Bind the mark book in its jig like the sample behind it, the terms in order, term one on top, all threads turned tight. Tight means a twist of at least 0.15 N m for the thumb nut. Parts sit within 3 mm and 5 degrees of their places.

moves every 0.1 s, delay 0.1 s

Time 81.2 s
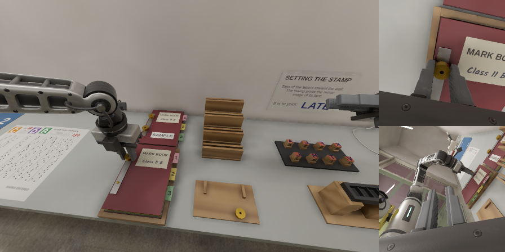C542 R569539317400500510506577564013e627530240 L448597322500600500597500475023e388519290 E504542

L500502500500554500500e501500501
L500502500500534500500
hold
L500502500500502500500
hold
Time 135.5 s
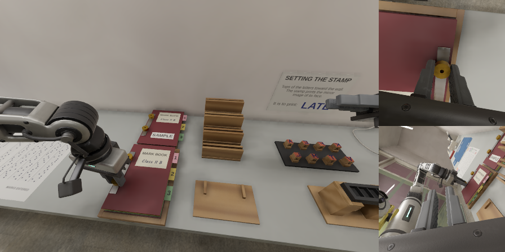C542 R569540317400500510506577564013e627530240 L446597303500600500406500534023e380522280 E504542

L499500499500559500500e500497499
L499500499500559500500
L499500499500559500500
L499500500500558500500e500499500
L499500500500558500500
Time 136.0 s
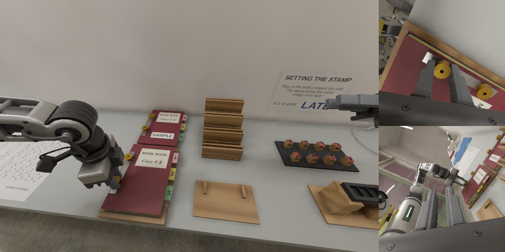C542 R569539317400500510506577564013e627530240 L446597303500600500489500599023e380522280 E504542

L499500500500559500500
L499500500500559500500e501498500
L499500500500559500500
L499500500500559500500
L499500501500559500500e500498500
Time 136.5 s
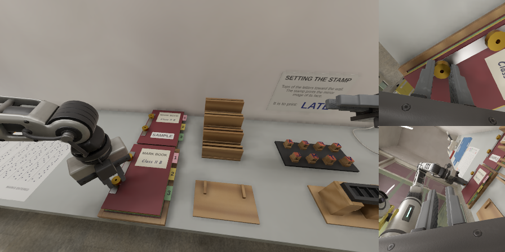C542 R569540317400500510506577564013e627530240 L446597303500600500584500555023e380521281 E504542

L499500501500558500500
L499500501500558500500
L499500501500559500500e500498500
L500500501500559500500
L500500501500555500500
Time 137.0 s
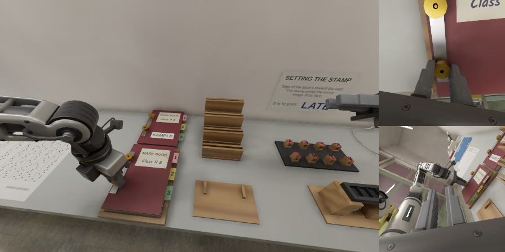C542 R569540317400500510506577564013e627530240 L446597303500600500586500449023e380521281 E504542

L500500501500534500500e500498500
L500500501500512500500
hold
hold
L500500501500475500510
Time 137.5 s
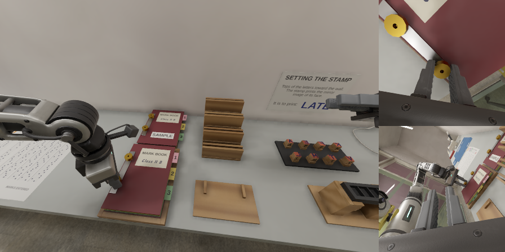C542 R569539317400500510506577564013e627530240 L446597303500600500549500413023e381520281 E504542

L500500501500451500500
L500500500500442500500e500499500
L500500500500441500500
L500500500500441500500
L500500500500441500500e500501500
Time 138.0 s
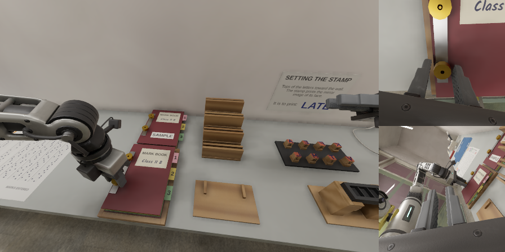C542 R569539317400500510506577564013e627530240 L446597303500600500597500475033e381520281 E504542

L500500500500442500500
L500500499500442500500
L500500499500441500500e499500499
L500500500500441500500
L500500500500441500500
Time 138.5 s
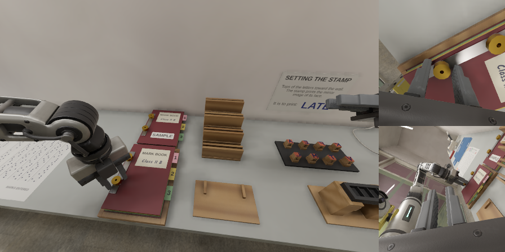C542 R569539317400500510506577564013e627530240 L446597303500600500566500575033e380521281 E504542

L500500500500441500500e500500500
L500500500500442500500
L500500500500442500500
L500500500500441500500e499500499
L500500500500441500500
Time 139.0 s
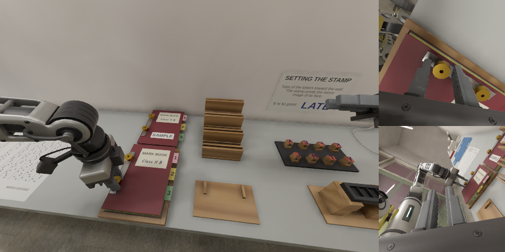C542 R569540317400500510506577564013e627530240 L446597303500600500462500593033e380522280 E504542

L500500500500441500500
L500500500500441500500e500500500
L500500500500442500500
L500500500500442501500
L500500500500441500500e502500501
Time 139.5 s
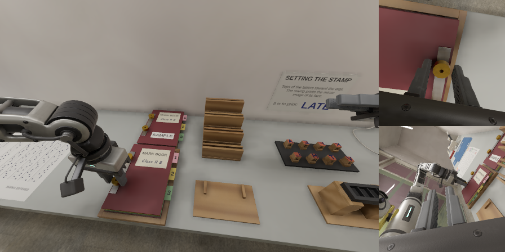C542 R569539317400500510506577564013e627530240 L446597303500600500400500507033e380522280 E504542

L500500500500441500500
L500499500500442500500
L500500500500441500500e500500500
L500500500500441500500
L500500500500446500500
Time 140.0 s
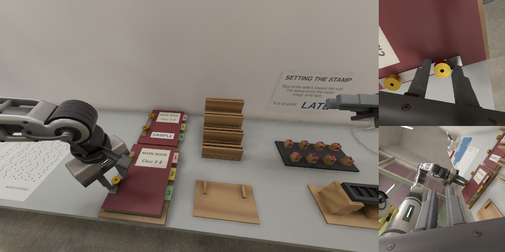C542 R569539317400500510506577564013e627530240 L446596303500600500449500414033e380522280 E504542

L500500500500466500500
L500500500500488500500
L500500500500498500500
L500500500
L500500500500504500468
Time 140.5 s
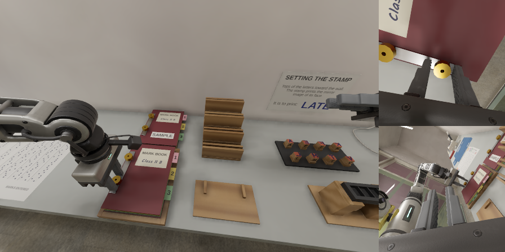C542 R569539317400500510506577564013e627530240 L446596303500600500499500400033e380523280 E504542

L500500500500525500500e500497500
L500500500500547500500
L500500500500557500500
L500500500500558500500e500498500
L500500500500559500500
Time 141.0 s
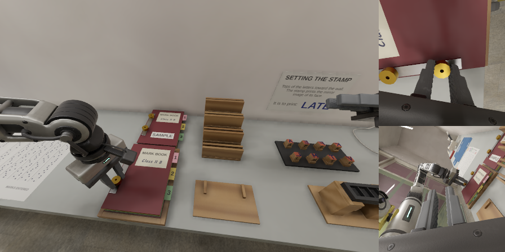C542 R569539317400500510506577564013e627530240 L446596303500600500444500417023e380523280 E504542

L500500500500559500500
L500500500500559500500e501498501
L500500500500559500500
L500500500500559500500
L500500499500558500500e502498501
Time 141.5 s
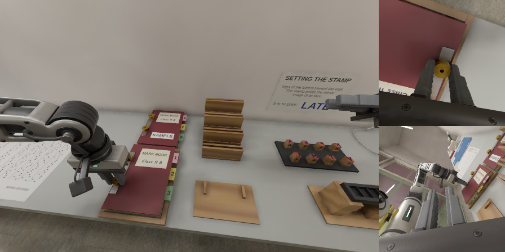C542 R569540317400500510506577564013e627530240 L446597303500600500401500513023e380522280 E504542

L500500499500558500500
L500500499500559500500
L500500499500559500500e500499500
L499500500500559500500
L499500500500559500500
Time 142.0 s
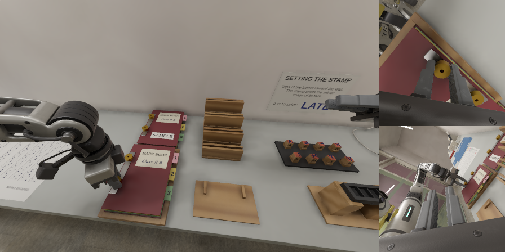C542 R569540317400500510506577564013e627530240 L446597303500600500467500594023e380522281 E504542

L499500500500559500500e501498500
L499500500500558500500
L499500500500558500500
L499500500500559500500e499498499
L499500500500559500500
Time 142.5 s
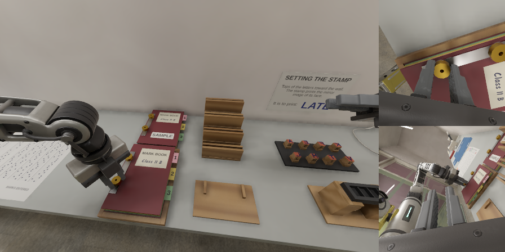C542 R569540317400500510506577564013e627530240 L446597303500600500569500572023e380521281 E504542

L499500501500559500500
L499500501500559500500e500498500
L499500501500558500500
L499500501500558500500
L500500501500559500500e500498500
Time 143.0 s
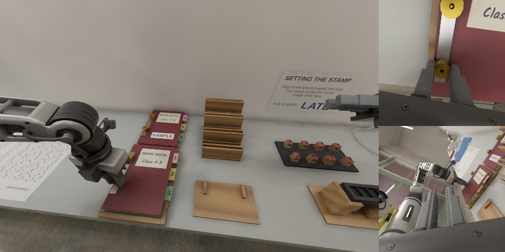C542 R569540317400500510506577564013e627530240 L446597303500600500595500470023e380521281 E504542

L500500501500555500500
L500500501500534500500
L500500501500512500500
hold
hold
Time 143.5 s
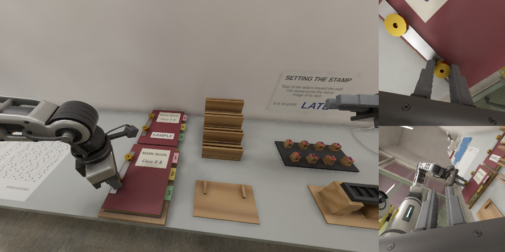C542 R569539317400500510506577564013e627530240 L446597303500600500549500413023e380520281 E504542

L500500501500477500510
L500500501500454500500e500499500
L500500501500445500500
L500500500500444500500
L500500499500444500500e500500500
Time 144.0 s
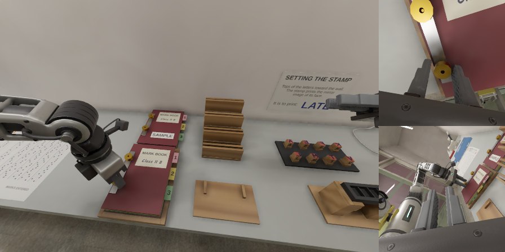C542 R569539317400500510506577564013e627530240 L446597303500600500587500451033e380520281 E504542

L500500499500445500500
L500500500500445500500
L500501500500445500500e499500500
L500501500500445500500
L500500500500445500500
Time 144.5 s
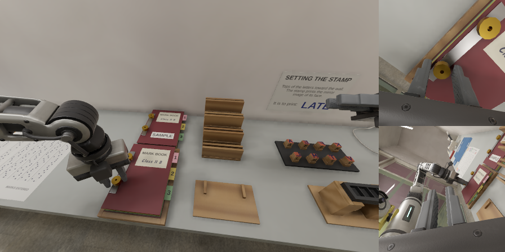C542 R569539317400500510506577564013e627530240 L446597303500600500586500551033e380521281 E504542

L500500500500444500500e498500499
L500500500500444500500
L500500500500445500500
L500500500500445500500e499500499
L500500500501445500500
